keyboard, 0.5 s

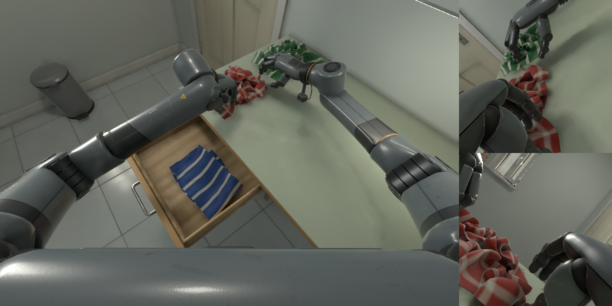R 141 511 605, -39 83 39, -60 -55 58, 43, tips 17 17 123, 26 77 125, 6 77 125, -15 77 121. L -13 512 473, 0 100 -1, -55 -1 -84, 37, tips 17 -20 124, 26 -73 125, 6 -74 125, -15 -74 121. Base. Head 0 60. Camera 1371, 0 87 50, 100 0 0

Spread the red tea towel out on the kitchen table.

R> a11 f5 w18 i1 j1 L> d1 f6 w15 e11
